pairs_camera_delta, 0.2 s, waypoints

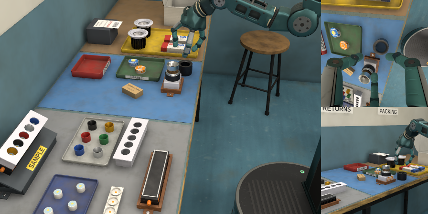R 91 -217 1356, -23 77 59, 81 49 -32, 63, tips 0 -40 152, 34 20 152, -34 20 152. Base. Camera 736, 0 -81 -59

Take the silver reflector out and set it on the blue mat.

position x=-5 y=+1 z=-22 rotation rx=+2.6 ry=-6.2 rz=+6.4 grip=+1 thumb thumb_x=+0 thumb_y=+0 thumb_z=+0 index index_x=+1 index_y=+0 index_z=+0 middle middle_x=-1 middle_y=+0 middle_z=+0
